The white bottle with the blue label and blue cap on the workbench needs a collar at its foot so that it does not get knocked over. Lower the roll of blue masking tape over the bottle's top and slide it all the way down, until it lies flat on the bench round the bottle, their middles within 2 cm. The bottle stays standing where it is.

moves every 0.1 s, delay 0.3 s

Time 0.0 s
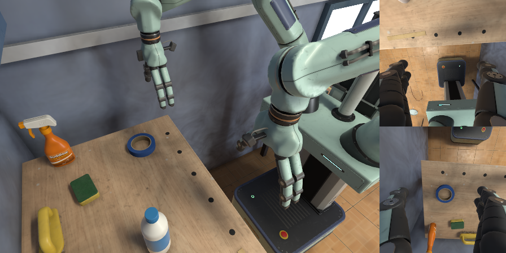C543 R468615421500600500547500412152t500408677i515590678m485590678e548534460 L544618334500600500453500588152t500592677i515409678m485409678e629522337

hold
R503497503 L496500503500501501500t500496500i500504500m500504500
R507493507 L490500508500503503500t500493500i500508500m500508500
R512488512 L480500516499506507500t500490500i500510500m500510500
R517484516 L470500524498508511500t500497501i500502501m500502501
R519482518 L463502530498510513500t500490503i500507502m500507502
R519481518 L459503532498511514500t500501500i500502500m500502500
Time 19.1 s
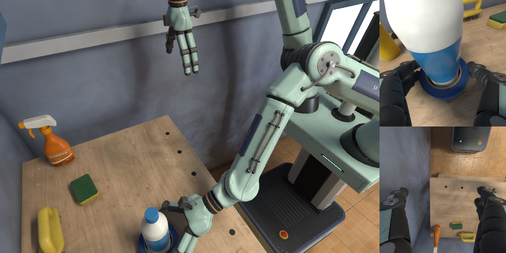C543 R489595441500600500547500412152t500408677i515590678m485590678e569520479 L475668311421553469470510595103t500566676i515444678m485437678e574567375

Lt500498500m500503500
Lt500501500m500501500
Lm500499500
Lt500501500i500499500
Lt500501500i500498500m500499500
Li500497500m500498500
Lt500505500i500494500m500495500
Li500489500m500494500
Lt500502500m500496500
Lt500499500m500499500
hold
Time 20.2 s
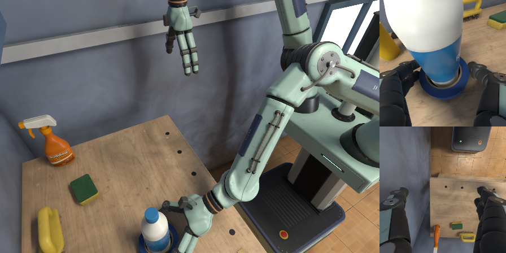C543 R489595441500600500547500412152t500408677i515590678m485590678e569520479 L475668311421553469470510595111t500570676i515440678m485433678e574567375

hold
L504497501t500501500i500498500m500499500
L511493503t500505501i500494500m500495501
L521485507t500508501i500491500m500492501
L531476511t500507501i500489500m500490500e517471515
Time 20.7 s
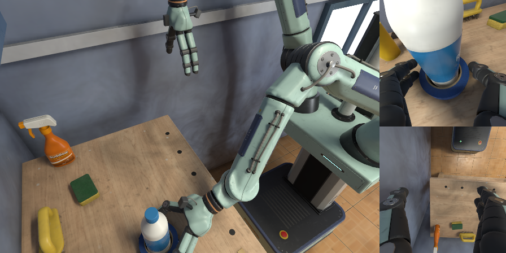C543 R489595441500600500547500412152t500408677i515590678m485590678e569520479 L476668311421553469470510595116t500571676i515432678m485431678e575567376

L537468513t500511500i500489500m500490500
L539464514t500507501i500490500m500491500
L538461512t500506500i500494500m500494500e534458511
L534459511t500504500e536460510
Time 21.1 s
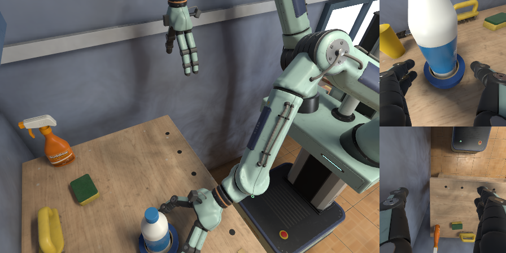C543 R489595441500600500547500412152t500408677i515590678m485590678e569520479 L486661314421553469470510595134t500579677i515422678m485422678e581555380

L526463508t500502499
L516471505
L508483502
hold
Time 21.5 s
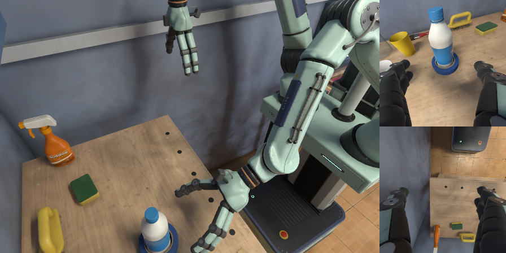C543 R489595441500600500547500412152t500408677i515590678m485590678e569520479 L502643319421553469470510595151t500587677i515414678m485414678e596539384

L501499500
L500500500
hold
hold
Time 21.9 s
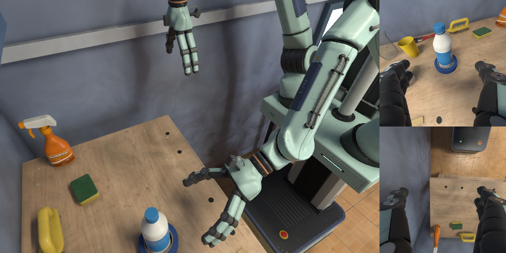C543 R489595441500600500547500412152t500408677i515590678m485590678e569520479 L504638320421553469470510595150t500587677i515414678m485414678e600535384

hold
hold
hold
hold
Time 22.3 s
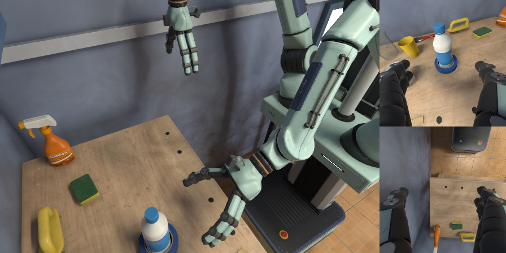C543 R489595441500600500547500412152t500408677i515590678m485590678e569520479 L504638320421553469470510595150t500587677i515414678m485414678e600535384

hold
hold
hold
hold
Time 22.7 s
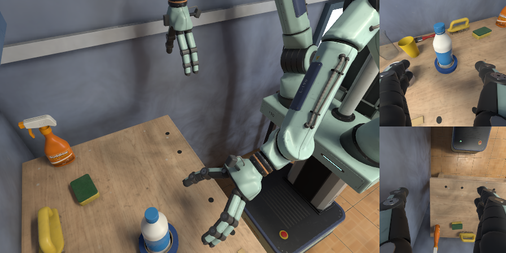C543 R489595441500600500547500412152t500408677i515590678m485590678e569520479 L504638320421553469470510595150t500587677i515414678m485414678e600535384

done
